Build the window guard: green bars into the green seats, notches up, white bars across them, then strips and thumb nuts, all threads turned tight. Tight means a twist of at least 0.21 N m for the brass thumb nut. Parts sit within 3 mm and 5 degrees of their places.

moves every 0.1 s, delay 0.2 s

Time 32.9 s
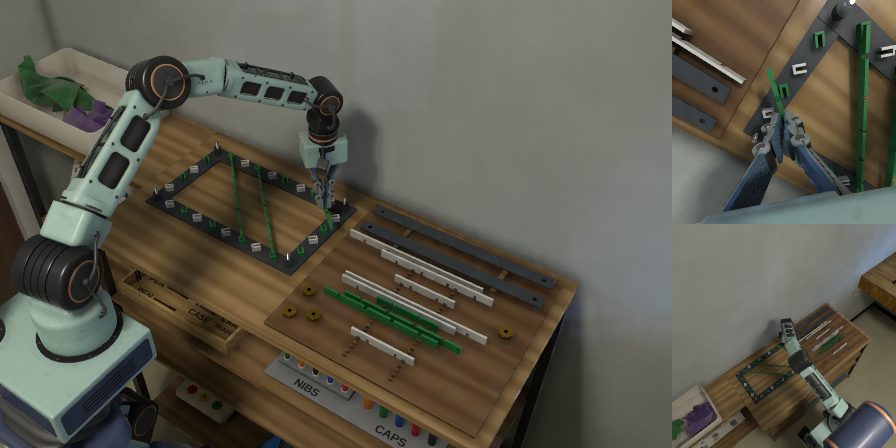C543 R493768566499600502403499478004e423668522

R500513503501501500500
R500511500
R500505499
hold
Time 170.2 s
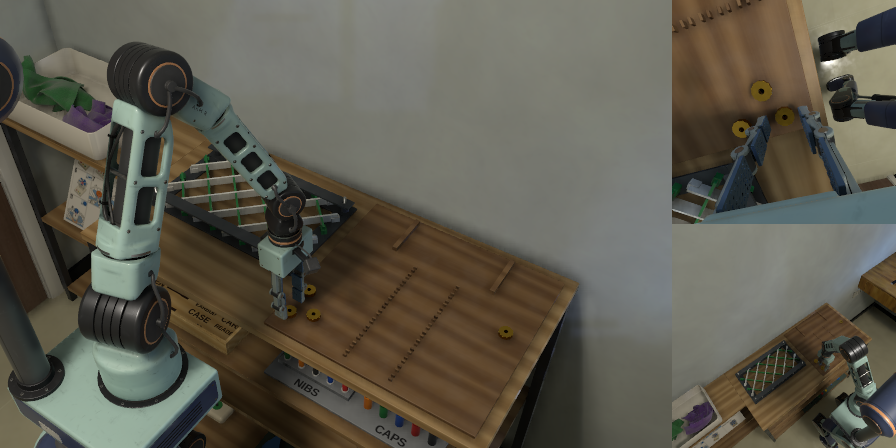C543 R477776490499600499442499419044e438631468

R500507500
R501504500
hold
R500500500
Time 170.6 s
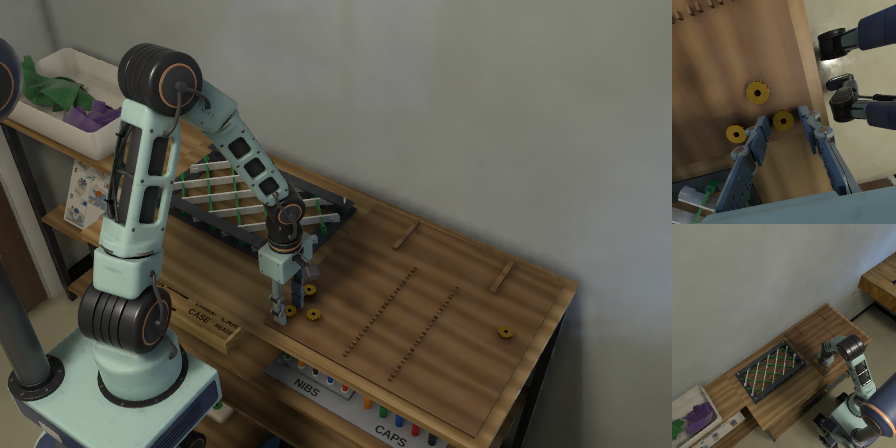C543 R477779490499600499442499419044e440633470

R500500500500500500460
R500500500500500500460
R500500500500500500460
R500500500500500500464
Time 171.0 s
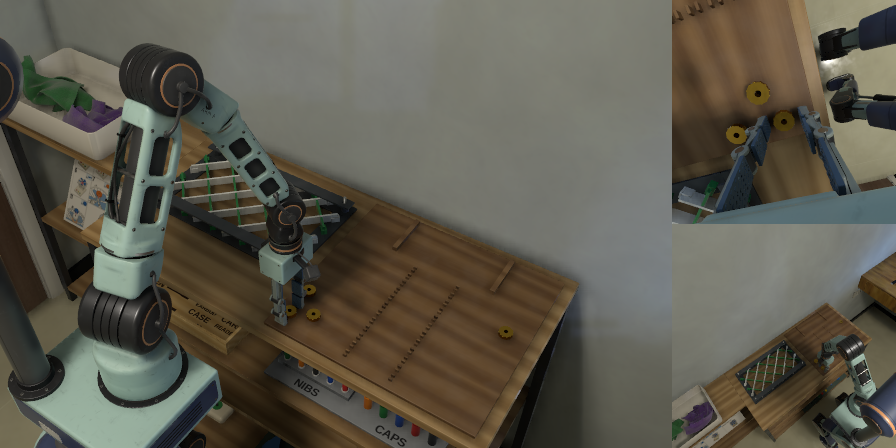C543 R477779490499600499442499419035e440633470

hold
hold
hold
hold
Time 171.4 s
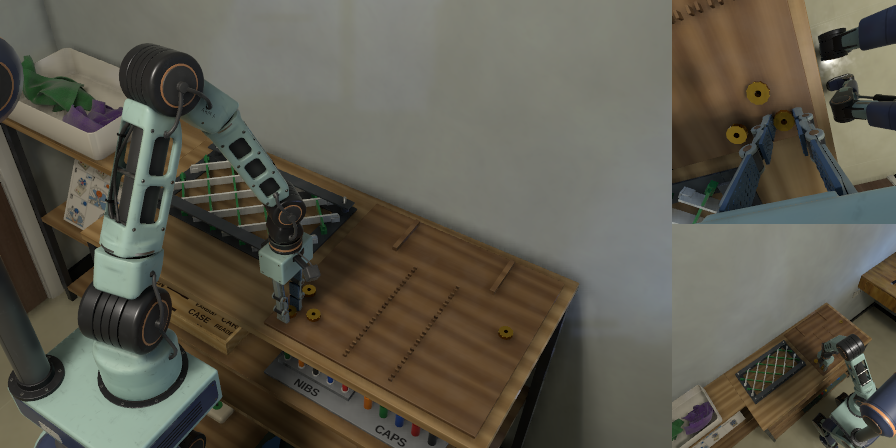C543 R477779490499600499442499419029e440633470

R500495500
R500489501
R501478504500499500500
R503469510500497500500
R508469523500492500500
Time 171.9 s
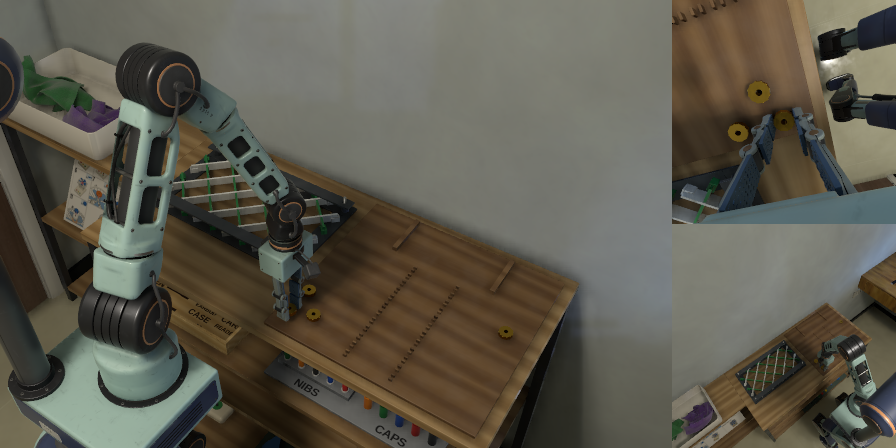C543 R477776490499600499442499419029e437630466

R513476537500487500500e496502508
R516487547500484500500e503510522
R517496552500482500500e509516528
R518500553501482500500e512520529
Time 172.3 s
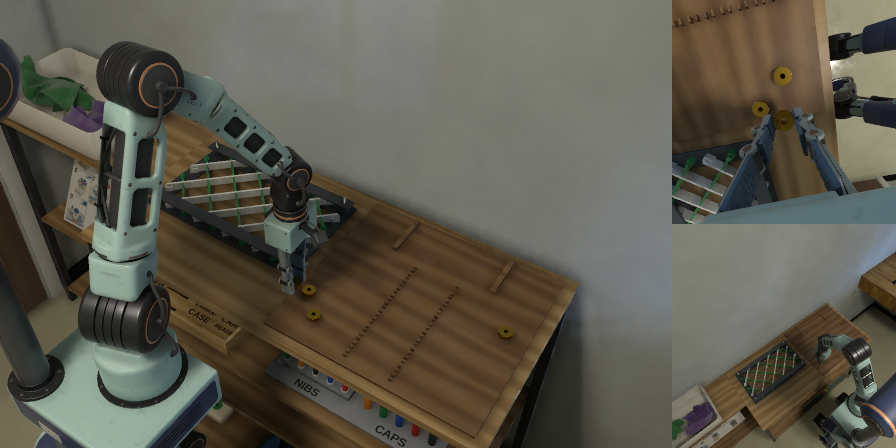C543 R481764502499600499454499411029e435631468

R519500552501482500500
R518500551501482499500
R518500552501482499500
R518500553501482500500
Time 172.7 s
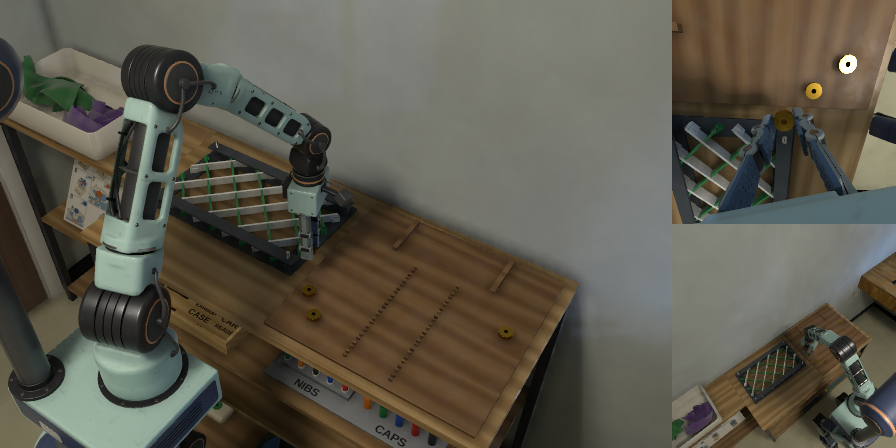C543 R490764525498600498480498402029e441640481

R518500551502483500500
R518500551502483500500e516531525
R518500552501482499500
R518500552501482499500
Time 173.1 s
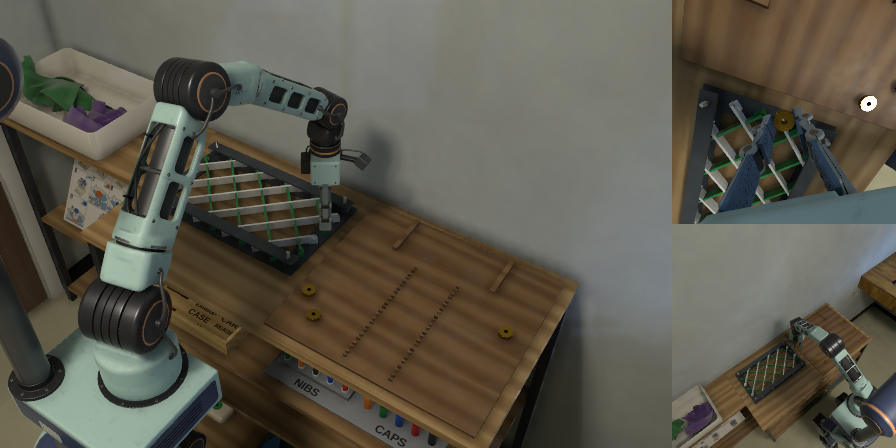C543 R498764548498600498507498400029e449654493

R517500548502484500500
R513502536502488500500
R509504523501492499500
R504506512501496499500
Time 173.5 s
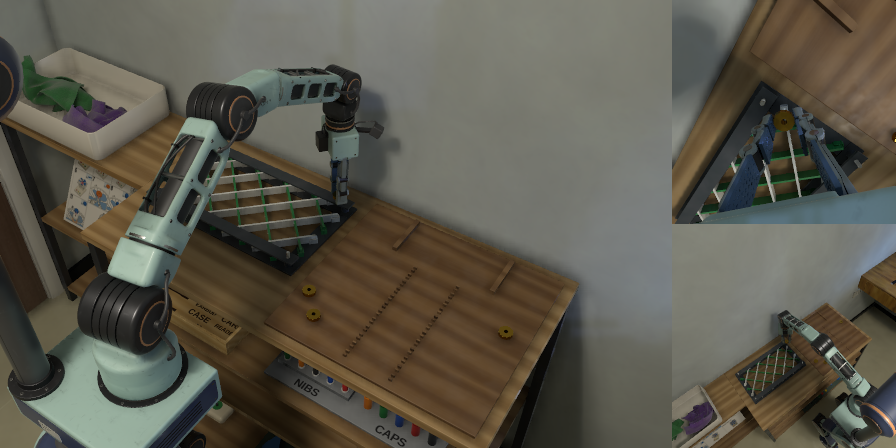C543 R506764569498600498532499405029e457673502

R502508504
hold
R500501500
hold
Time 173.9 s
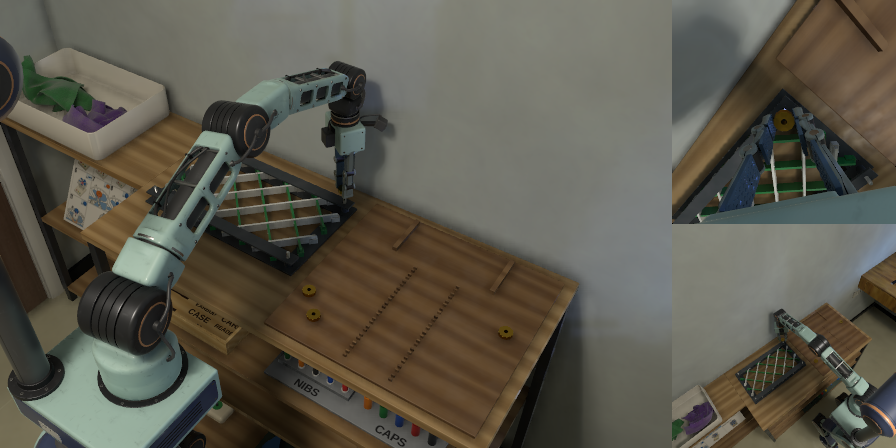C543 R507767573499600499537499407029e459677504

hold
R501501500
R501503500
R501505500
R501505500
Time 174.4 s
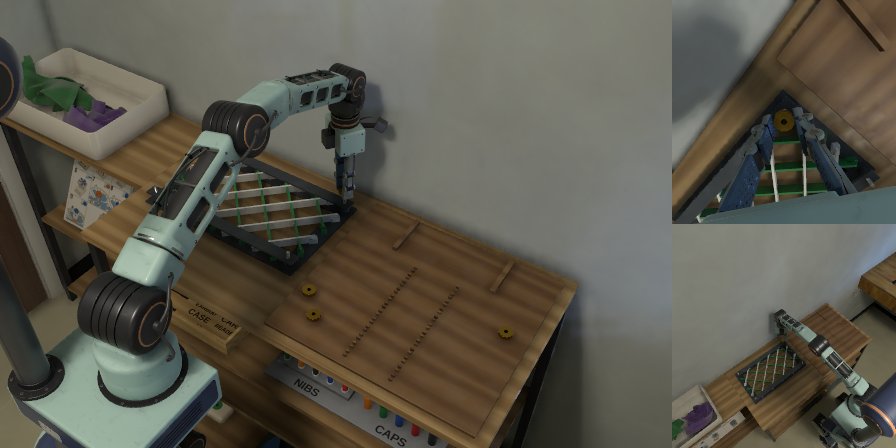C543 R507768573499600499537499407029e459678504

R500506500
R500506500
R500506500
R500505500
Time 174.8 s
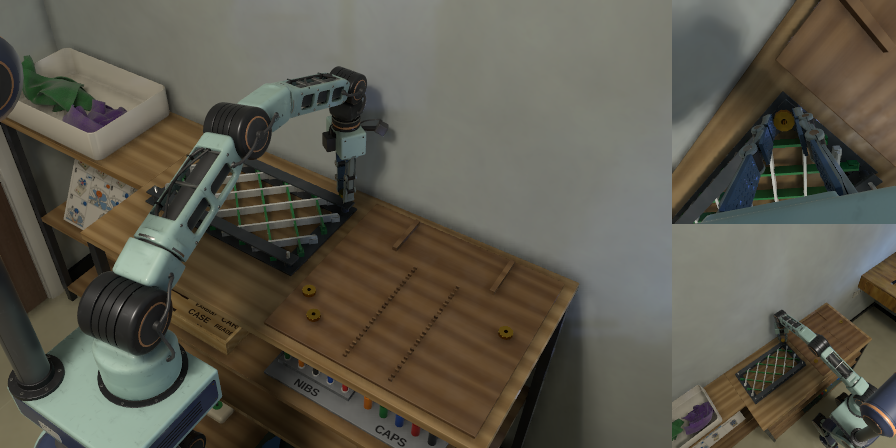C543 R508770573499600499537499407029e459679504

R500505500
R500505500
R500504500
R500504500
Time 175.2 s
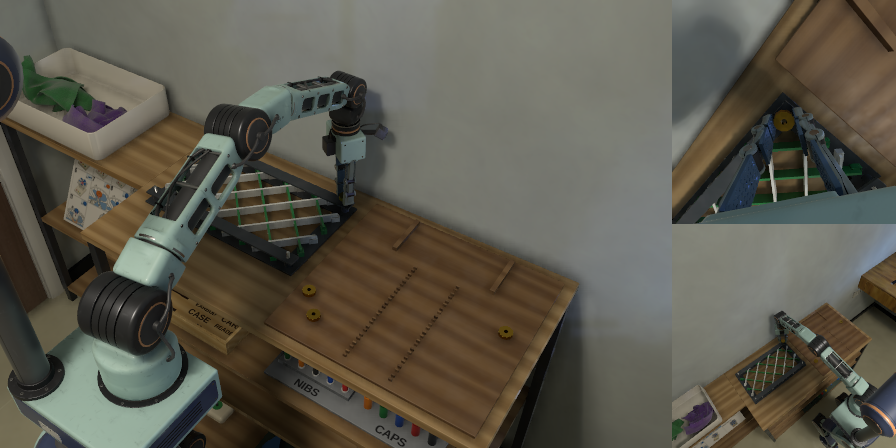C543 R508773573499600499537499407029e459680504

hold
hold
R500504500500523500500
R500504500500545500500
R500503500500554500500e491504506
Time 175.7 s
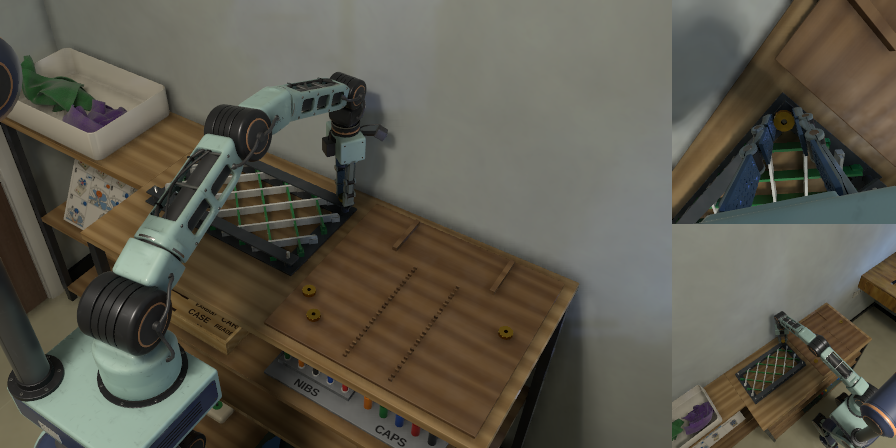C543 R508773573499600499533499406029e459680505

R500503500500555500500
R500503501500555500500
R500503501499555500500
R500503501499555500500
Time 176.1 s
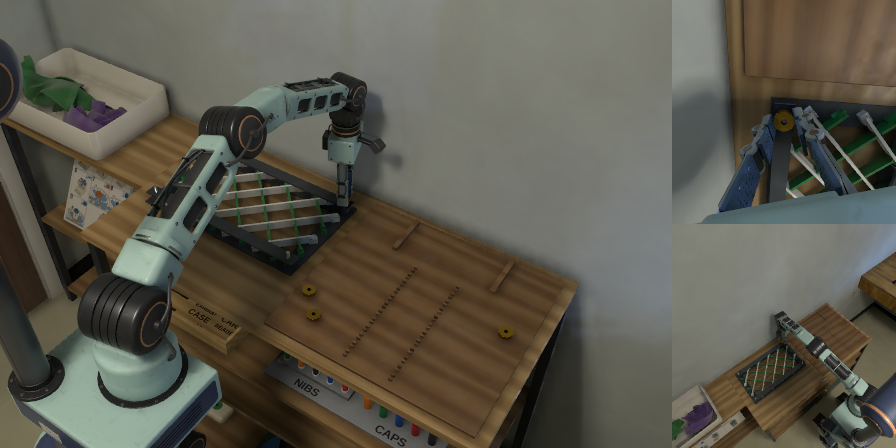C543 R508773573499600499455499410029e456681506

R500503501500554499500
R500503501500554500500
R500502501500555500500
R500502501499556500500e491507505
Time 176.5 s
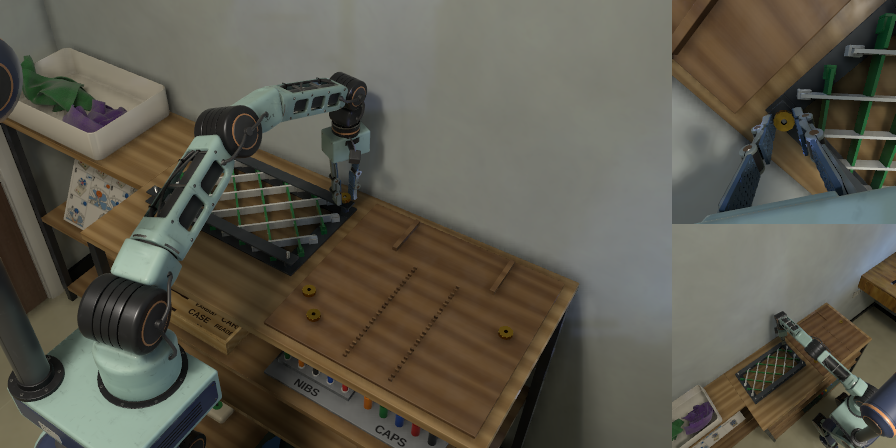C543 R508773573499600499404499471029e454682508

R500502501499555500500
R499502501500554499500
R499502501500555499500
R499502501500555500500
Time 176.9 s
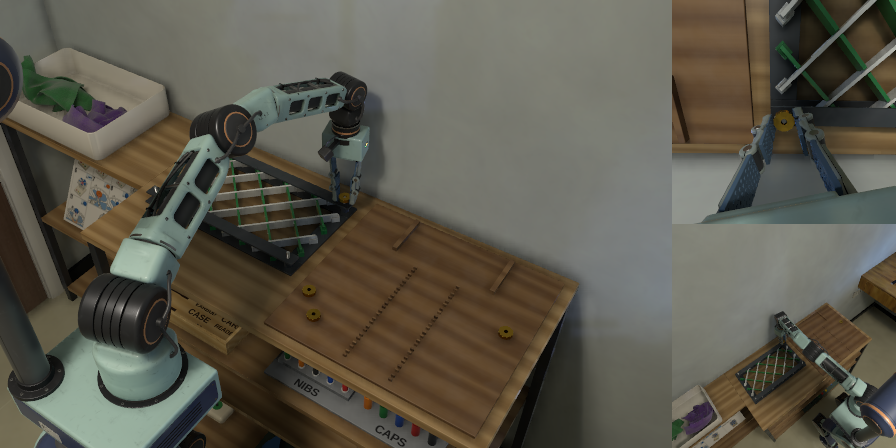C543 R508773573499600499413500550029e451684510

R500502501500555500500
R499501501499554500500
R499501501499555500500e495508504
R499501501499555500500
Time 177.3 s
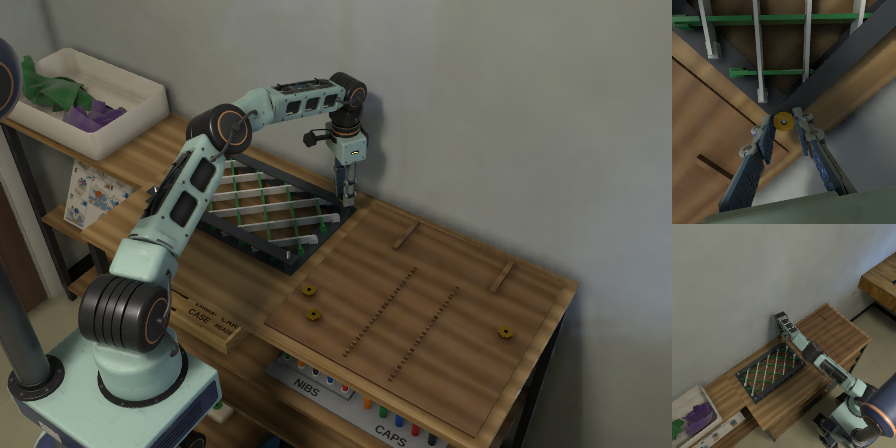C543 R508773573499600499477501597029e449685511

R499501501499554499500
R499501501499555499500
R499501501500550500500
R499501501500531500500
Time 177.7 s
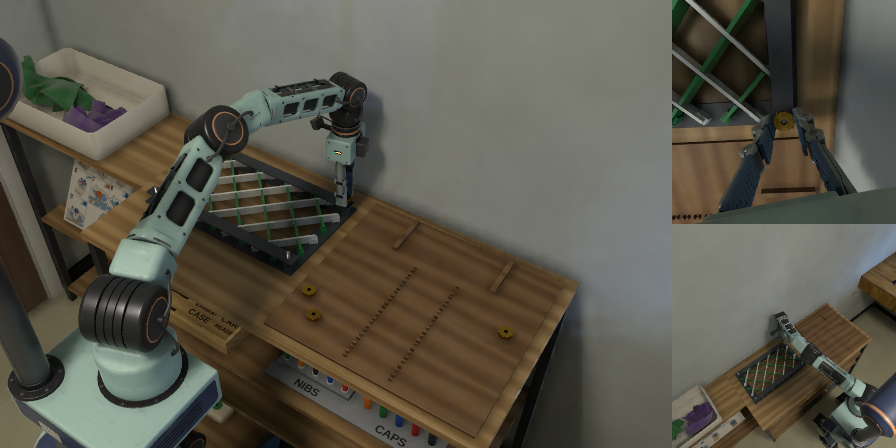C543 R508773573499600499557501582029e447687512

R499501501500507500510e497504502
R499501501500479500509
R499501501500456501500
R501499499500446500500
